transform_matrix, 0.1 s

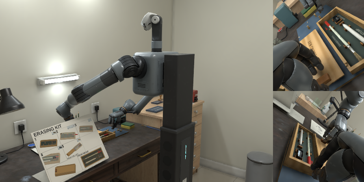R 459 -27 65, 8 35 -93, 22 91 36, 0, tips 14 38 123, 24 48 124, 6 44 69, -13 41 61. L 554 212 51, -1 1 -100, -3 100 1, 29, tips 17 -24 124, 26 -70 125, 6 -70 125, -13 -40 67. Base. Camera -901 1301 696, 64 -75 -19, -76 -65 0
right matrix: -0.972 0.221 0.085 0.459 0.237 0.908 0.345 -0.027 -0.001 0.356 -0.935 0.065; gripper: 0.000; thumb: 0.014 0.038 0.123; index: 0.024 0.048 0.124; middle: 0.006 0.044 0.069; ring: -0.013 0.041 0.061
left matrix: -0.999 -0.034 -0.012 0.554 -0.034 0.999 0.008 0.212 0.011 0.008 -1.000 0.051; gripper: 0.029; thumb: 0.017 -0.024 0.124; index: 0.026 -0.070 0.125; middle: 0.006 -0.070 0.125; ring: -0.013 -0.040 0.067
base: 0.000 0.000 0.000

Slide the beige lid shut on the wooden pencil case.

right matrix: -0.972 0.221 0.085 0.459 0.237 0.908 0.345 -0.026 -0.001 0.356 -0.935 0.064; thumb: 0.015 0.041 0.122; index: 0.024 0.050 0.124
left matrix: -0.999 -0.033 -0.012 0.553 -0.033 0.999 0.008 0.212 0.011 0.008 -1.000 0.048; gripper: 0.030; thumb: 0.017 -0.023 0.124; ring: -0.013 -0.040 0.068
